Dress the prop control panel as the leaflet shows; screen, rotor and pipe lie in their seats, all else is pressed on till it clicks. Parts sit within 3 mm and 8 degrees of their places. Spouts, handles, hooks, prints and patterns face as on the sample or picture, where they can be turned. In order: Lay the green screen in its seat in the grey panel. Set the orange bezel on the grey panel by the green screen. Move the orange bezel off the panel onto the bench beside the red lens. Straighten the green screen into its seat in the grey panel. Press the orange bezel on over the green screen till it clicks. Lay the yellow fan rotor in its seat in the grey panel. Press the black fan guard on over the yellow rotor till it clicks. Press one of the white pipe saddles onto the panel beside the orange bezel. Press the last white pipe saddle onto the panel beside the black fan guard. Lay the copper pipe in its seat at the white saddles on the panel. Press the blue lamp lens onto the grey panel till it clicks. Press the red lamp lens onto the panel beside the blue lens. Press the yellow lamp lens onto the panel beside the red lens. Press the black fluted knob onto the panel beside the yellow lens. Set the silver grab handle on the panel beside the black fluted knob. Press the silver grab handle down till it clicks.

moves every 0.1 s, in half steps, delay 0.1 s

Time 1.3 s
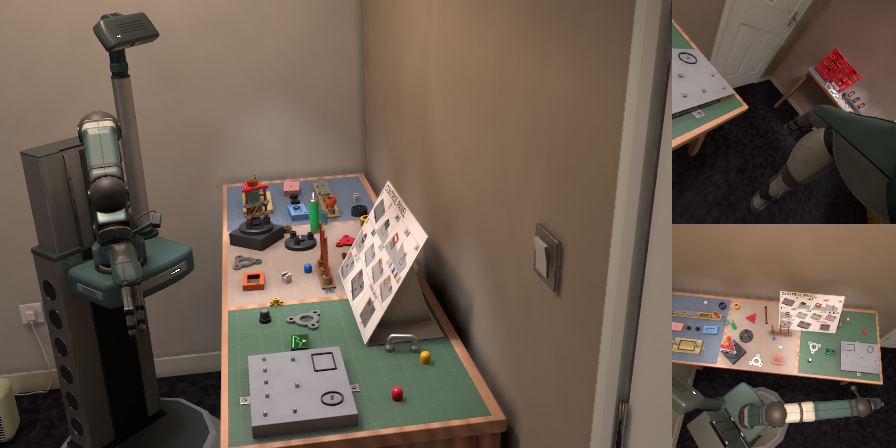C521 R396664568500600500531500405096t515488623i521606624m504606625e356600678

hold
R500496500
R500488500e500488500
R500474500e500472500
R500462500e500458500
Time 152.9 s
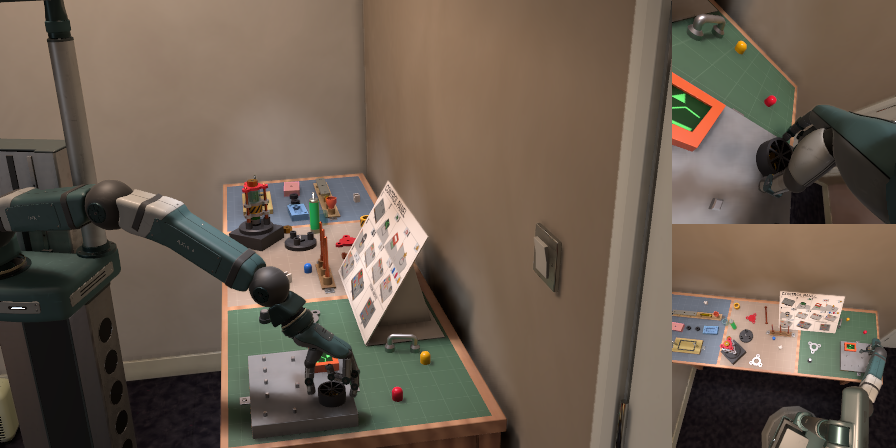C521 R490701554498599486599500483044t515506625i515587626m506544571e385616592

hold
R500474500
R498444501502502500500t500504500i500495500
R482416506502504499500t500510500i500489500
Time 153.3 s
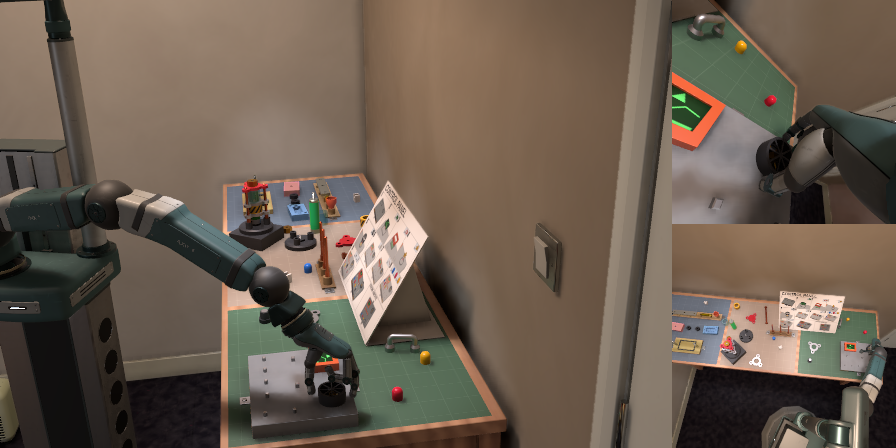C521 R490700554498599486599500483043t515507625i515587626m506543574e385615592

R462408513504508499500i500489500
R435418523509512498500t500509500i500489500
R412438532511516497500t500509500i500494500
R399452535514520495500t500509500i500494500
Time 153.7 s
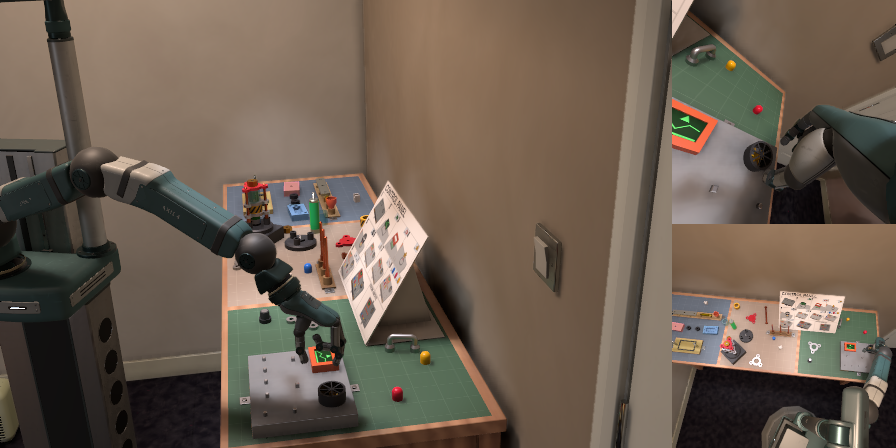C521 R483683556498599489598499478028t515516625i515575626m506543574e378596594

R396456536514520495500t500500499i500496499
R396458536515520498500t501506498i501488498m500500498
R396458538515520498500t500503499i500496499m500501500
R398458539515520498500t501511498i501491498m500500498
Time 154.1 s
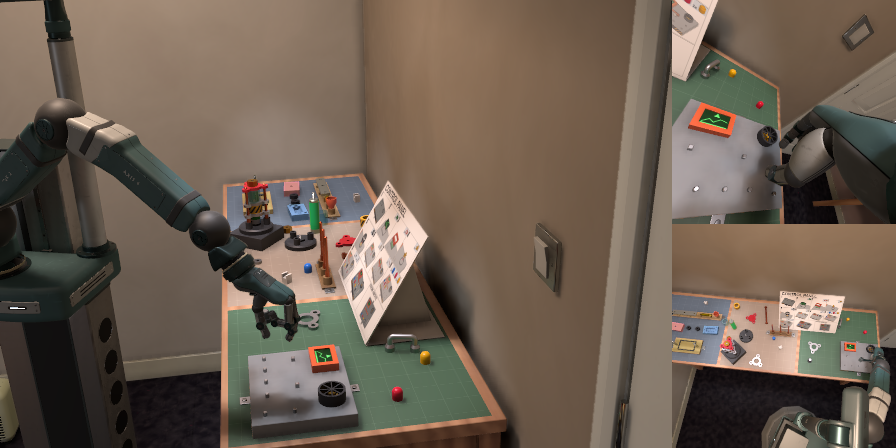C521 R462673564502600498593498464018t515522624i515568625m506543574e363574599

R403460536513520497500t500501501i500504501m500500501
R419468529511516499500t500502500i500497500
R439476522509512498500t499496501i499505501
R466488512
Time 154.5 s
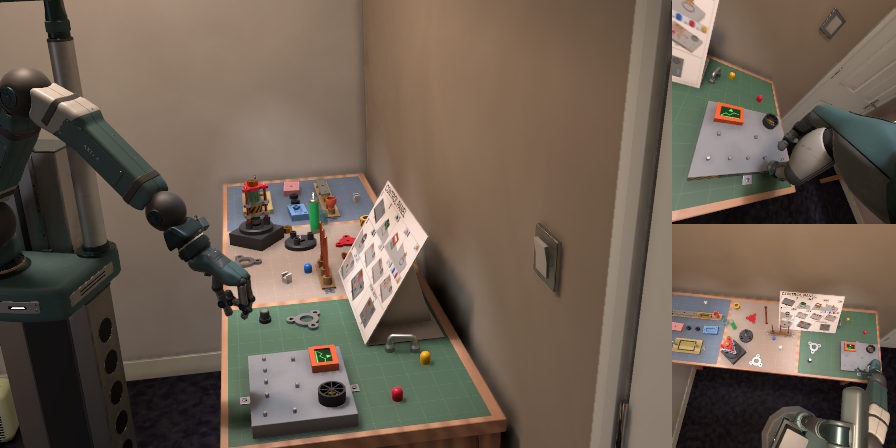C521 R443665571505600507588499452011t515528624i516565625m507543573e347561605

Rt500498501
R500500500501500502500
hold
hold
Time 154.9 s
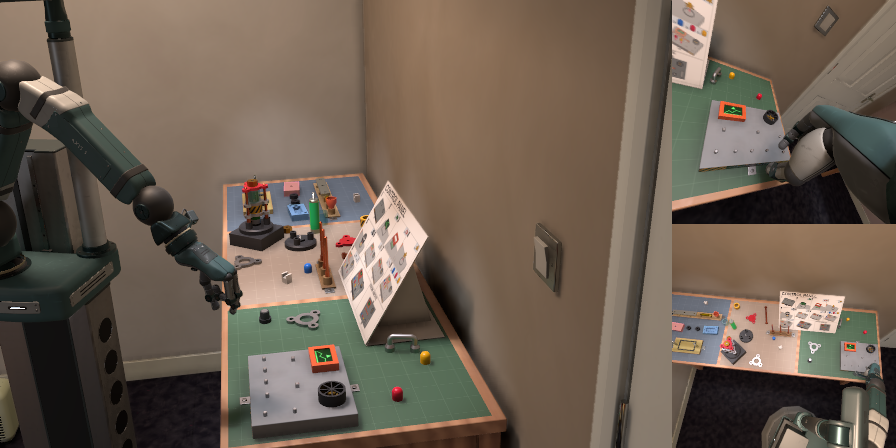C521 R438664573506599509586500450015t515526624i515567625m507543574e343559606

hold
B494500499
B484500496
B472500493
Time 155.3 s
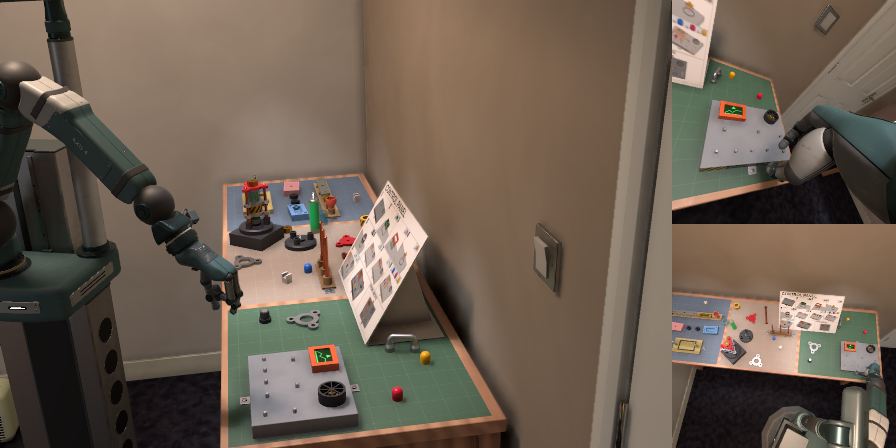C521 R438664573505599509586500450015t515526625i515567625m507543574e344559607

B462500491
B452500489
B444501486
B437501484
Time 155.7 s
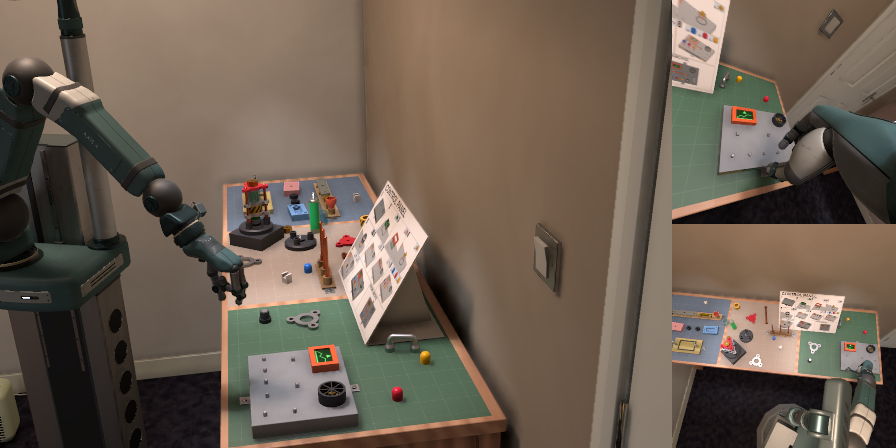C521 R440664584505599509585500448015t515526625i515567625m507543574e346559620

B432501484
B429501485
B429501484
R499500498 B431501484
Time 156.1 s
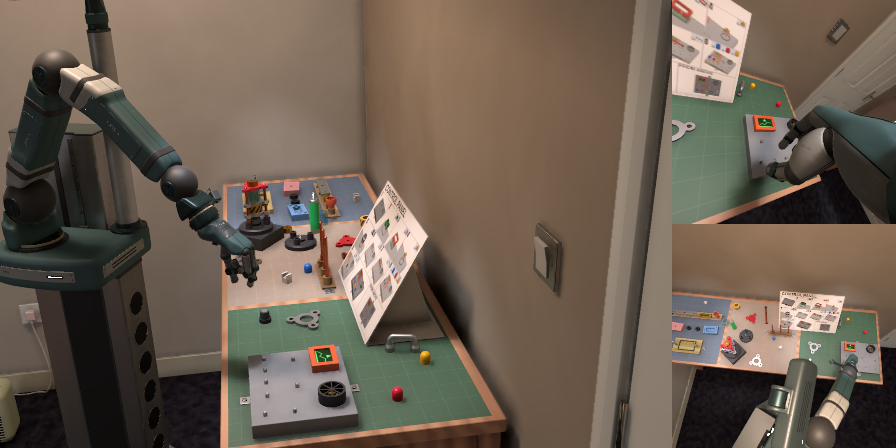C521 R444664605506599509583500444015t515526625i515567625m507543574e352559645

B435501485
B441501486
B449501488
B458501490
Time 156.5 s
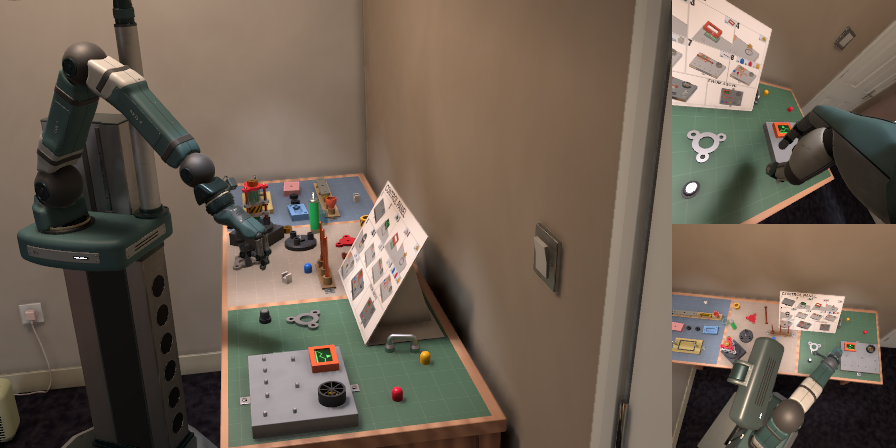C521 R449664626506599508580500440015t515526625i515567625m507543574e359559669

R499500498 B467500493
B479500497
B490500499
B495500503
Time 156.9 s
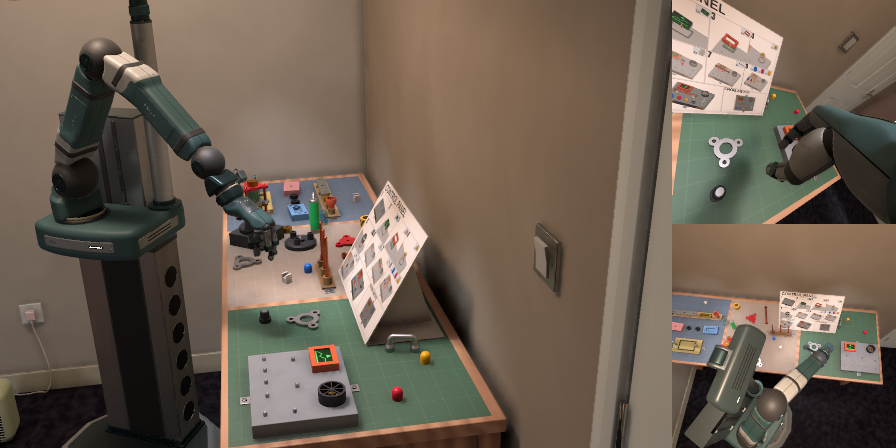C521 R452664637506599508579500439015t515526625i515567625m507543574e363559682

B491500513
B483500525
R502498507 B474499538
R501500504 B467499548
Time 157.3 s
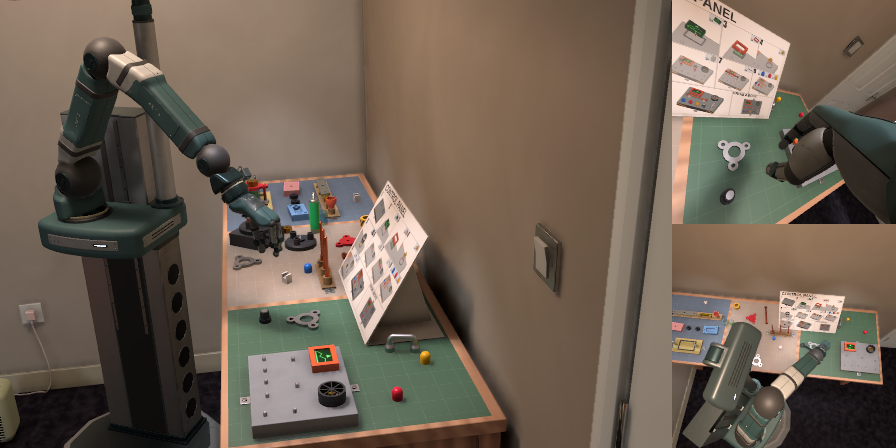C521 R456664643506599509581500441015t515526625i515567625m507543574e365559687

B461498557
B456498564
R500498502 B450497572
B446496577
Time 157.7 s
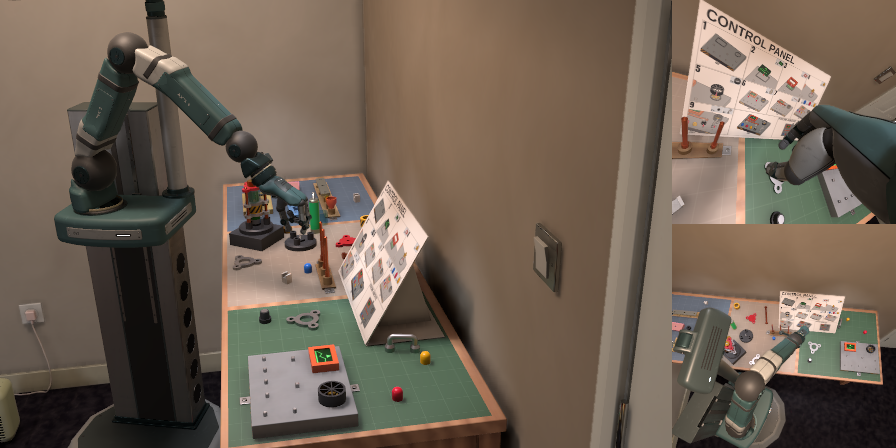C521 R470664678505599509589500454015t515526625i515567625m507543574e373559707

R500498502 B444496581
B443496582
B442495583
B442495584
